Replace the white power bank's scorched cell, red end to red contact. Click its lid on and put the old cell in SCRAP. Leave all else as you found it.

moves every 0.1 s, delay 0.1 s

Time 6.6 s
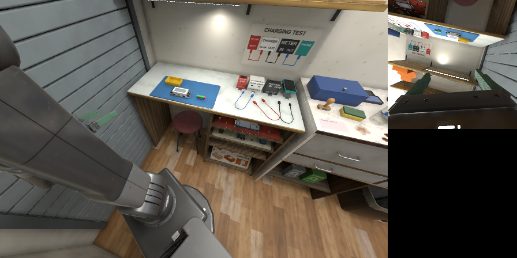C552 R418586340543518588412531536110e448505276

hold
B501496500
B504484500
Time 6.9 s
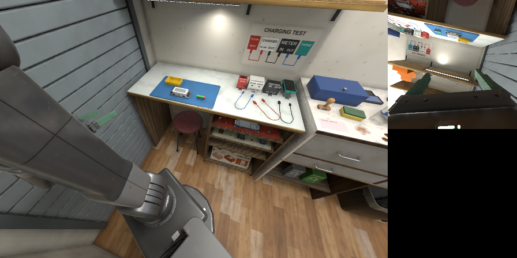C552 R418586340543518589412531536110e448505276

B509469500
B512457500
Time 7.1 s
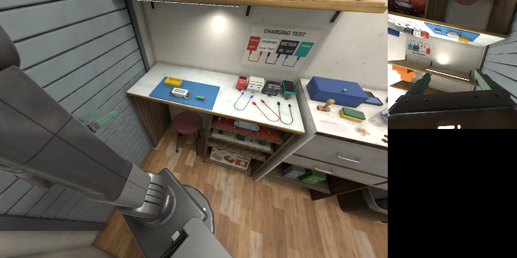C552 R418586341543518589412531537110e449505277

B514449501
B515446501
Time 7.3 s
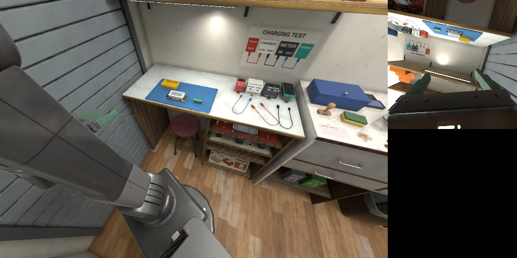C552 R419586341543518588412531536110e447505274

B514449500
B512457500
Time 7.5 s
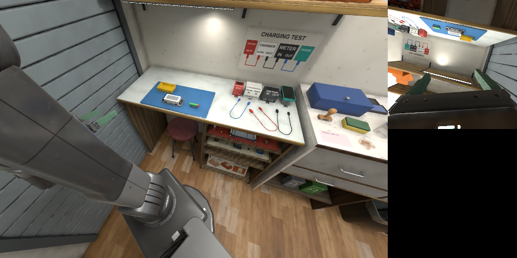C552 R418587340543518588412531536110e448505275

B509469500
B504484500
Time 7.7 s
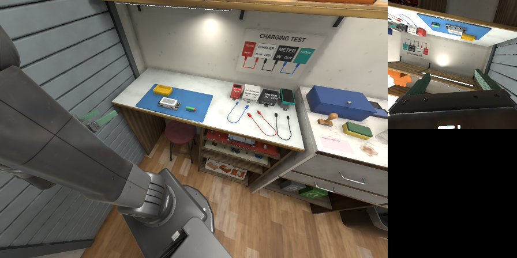C552 R418587340543518588412531536110e447505273

hold
hold
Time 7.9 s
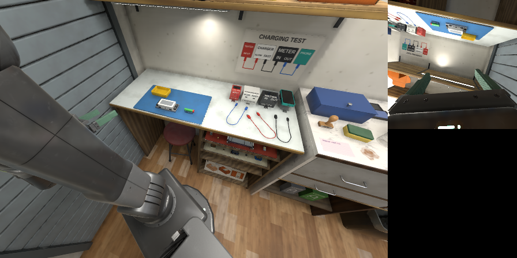C552 R418587340543518588412531536110e448505275

hold
R501500501
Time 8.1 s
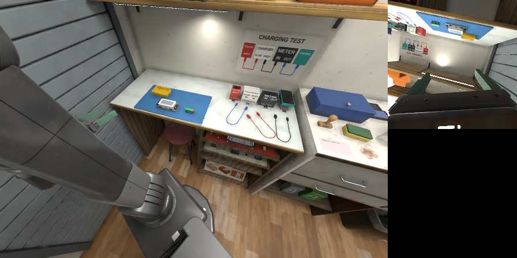C552 R418586340543518589412531536110e448505276

hold
hold
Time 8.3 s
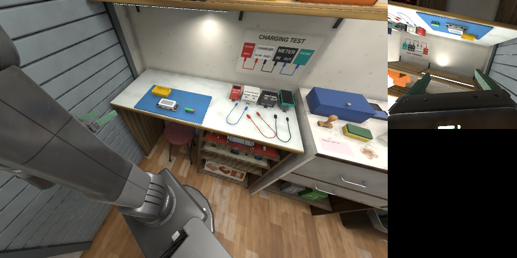C552 R418586340543518588412531536110e448505276

R501500501499501500470
R505501504497505501500
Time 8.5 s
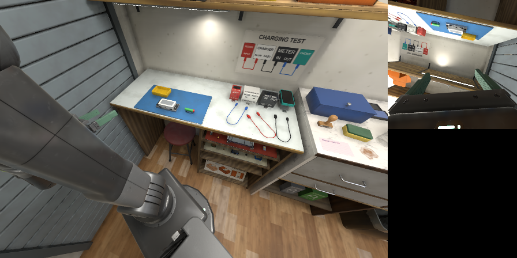C552 R418587341544518588412531537110e448505276

R510503508494510502500
R515505512490515503500
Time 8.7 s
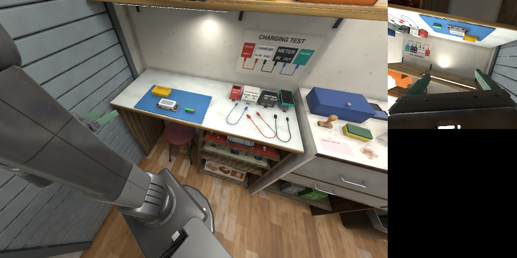C552 R420587342549523584415532542110e448505276

R519507513488519505500
R519508513487520506500
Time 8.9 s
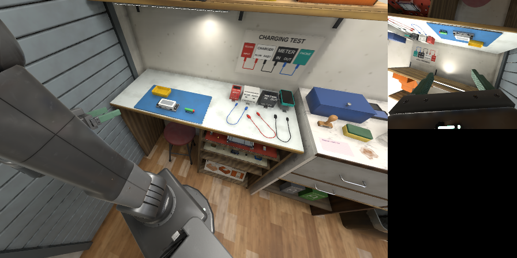C552 R423588344557529577419533548082e448505277

R518509512487520507500
R517510510487520509500
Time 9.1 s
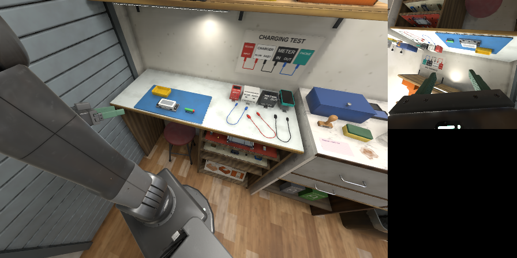C552 R427590347566539564425534557080e448506279

R516511509488520510500
R514512509489519510500
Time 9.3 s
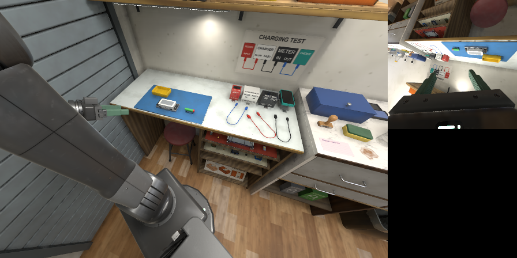C552 R432593350572552545434535566080e447506282

R511512509489519511500
R509512510490519513500
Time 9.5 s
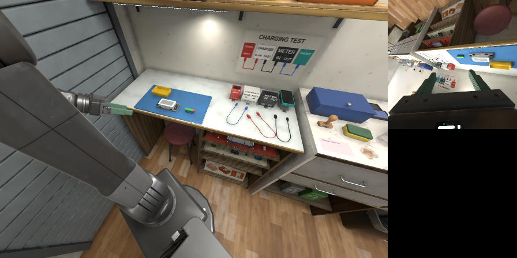C552 R434596352573561530441536572080e445506284

R508513511491519514500
R507514512492518515500
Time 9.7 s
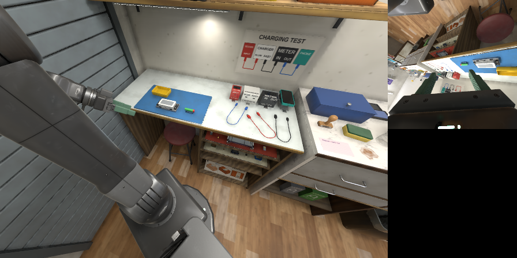C552 R436599354570570515448535578080e445507288

R506514513493518515500
R505514515494518516500
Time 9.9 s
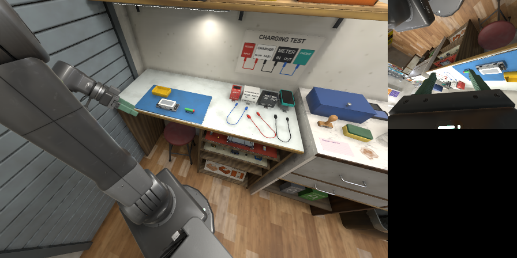C552 R437601356564577505453534581080e444507290

R504514518495518517500
R504515521497518517500
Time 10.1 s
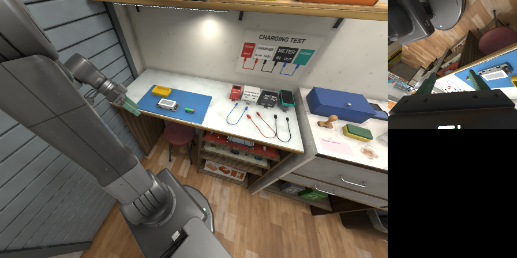C552 R438605361551585490463533587080e444508296

R504515523498518517500
R505515526500517518500
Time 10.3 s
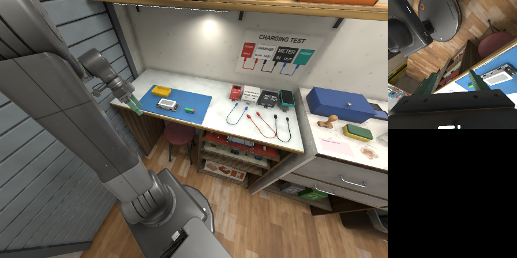C552 R439609366538591482471530591080e444510301

R506516530502517518500
R508516533503517518500
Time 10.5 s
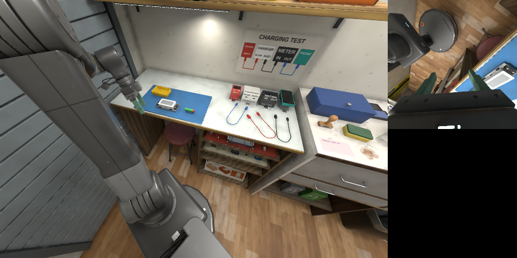C552 R440612373522595479479526594080e446511307

R510517535504517518500
R514517538505517517500
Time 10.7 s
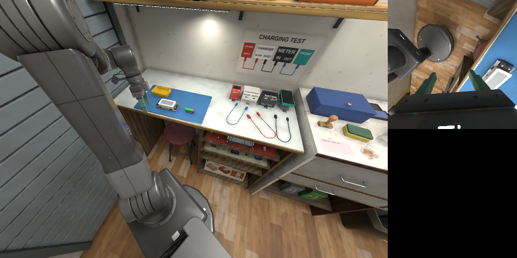C552 R442615378511597479486522596080e447512310

R517517540507518517500
R521517541508517516500
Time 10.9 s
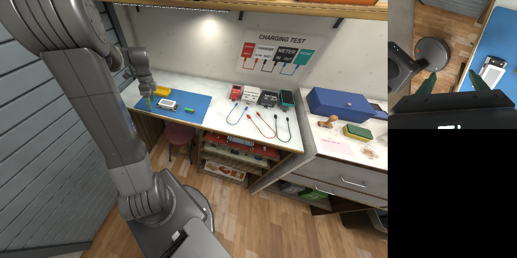C552 R446620389492598484500516599080e452515319

R524516540509516514500
R524514536508514512500
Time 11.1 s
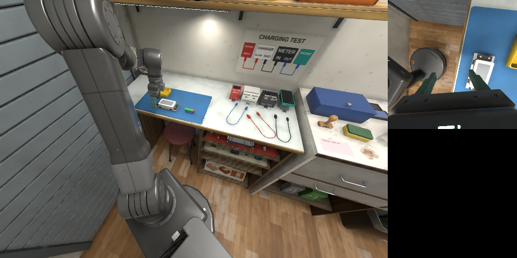C552 R451624398479597492510511599080e456517324

R523512530508512510500
R520510525507510508500
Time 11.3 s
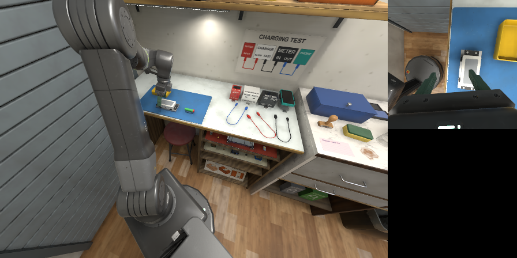C552 R455626404473596497517508598080e458519327

R518509520506509506500
R515507516505507505500
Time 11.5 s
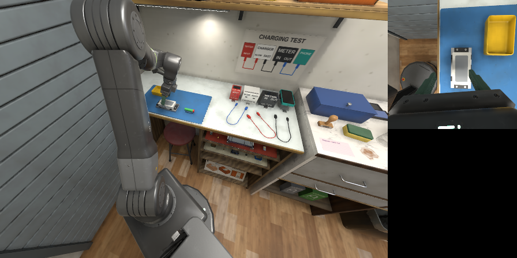C552 R459628409467594504524504597080e461521330

R512505512504505504500
R509503508503503502500
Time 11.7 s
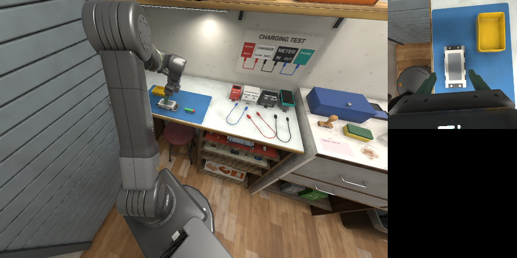C552 R462630413464593508528502596080e464522332

R506501504502502501500
R503500501
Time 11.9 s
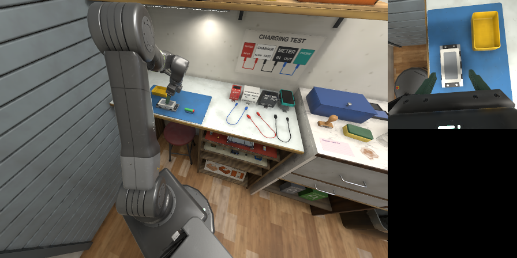C552 R464631415463592511530501595080e465523334

R501500500
hold
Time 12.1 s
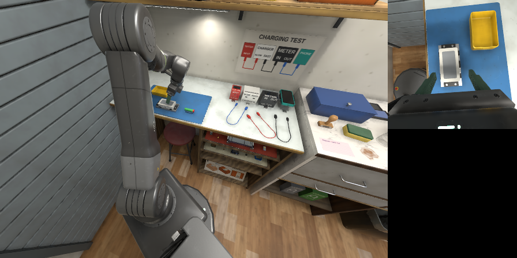C552 R465631415463592511531500595080e466523334

hold
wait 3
R499498497
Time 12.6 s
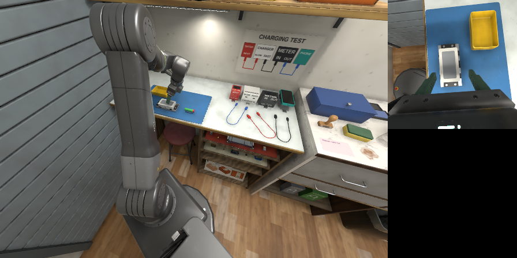C552 R465631415463592511531500595080e466523334

hold
hold
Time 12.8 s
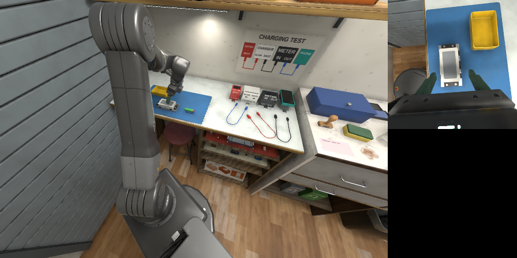C552 R464631414463592511531500595080e466523333

hold
R493506498
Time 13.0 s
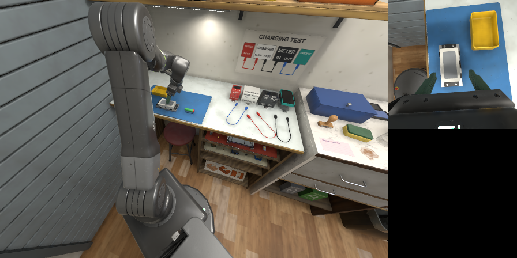C552 R464631414463592511531500595080e466523333

R486512498
R484517499
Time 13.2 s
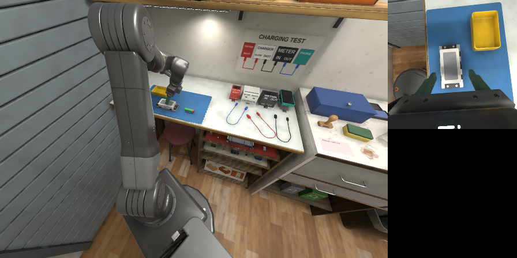C552 R461634414463592511531500595080e464523334

R486518499
R490515500
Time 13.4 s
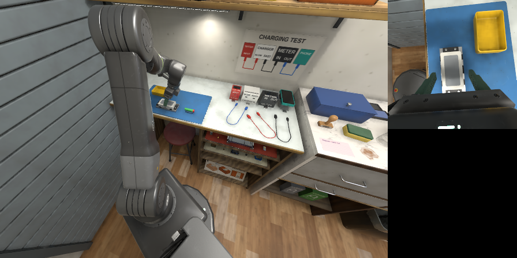C552 R458638414463592511531500595080e463525336

R494511500
hold
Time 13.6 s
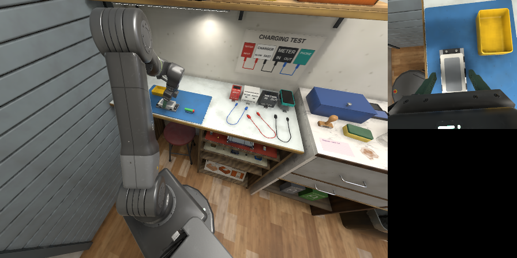C552 R457640415463592511531501595080e462526338

R499501499501500500500
hold
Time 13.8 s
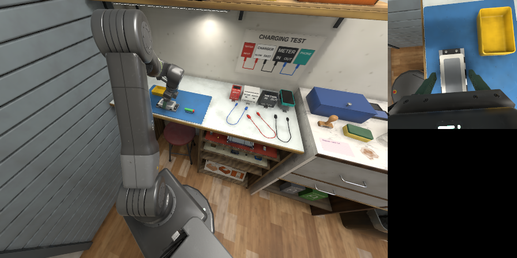C552 R457641415463592512531500595080e462526338

R500499499500500500460
R500499499500500500460
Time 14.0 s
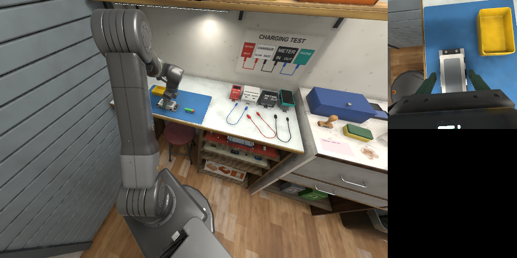C552 R457641415463592512531500595080e462526338

R500499499500500500460
hold
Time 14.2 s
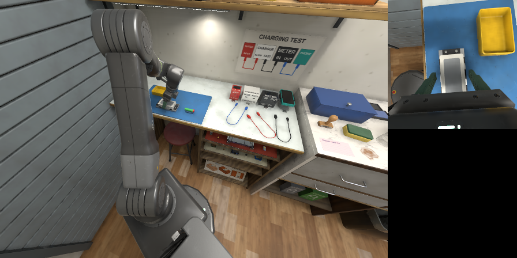C552 R457641415463592512531500595078e462526338

R500499499500500500460
R500499498500500500460
